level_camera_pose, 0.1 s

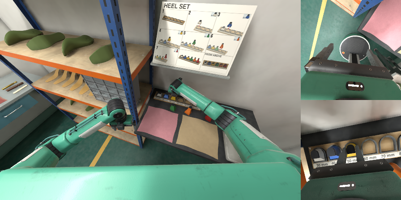R 219 670 630, 15 91 40, 94 -2 -33, 27. L -152 576 262, 0 100 0, 100 0 2, 110. Base. Camera 730, 0 76 65, 100 0 0
R555667407515591540594498467027 L462644316500600500600500502110 B500500500

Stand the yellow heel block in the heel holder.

R555668407515591540594499467052
